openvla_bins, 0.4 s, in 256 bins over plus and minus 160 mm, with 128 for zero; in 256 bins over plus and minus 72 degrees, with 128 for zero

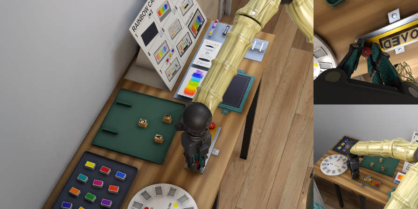R 125 183 1698, 3 64 77, 88 -39 28, 20. Camera 1472, -3 -64 -77

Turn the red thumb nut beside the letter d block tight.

128 128 128 130 145 149 27
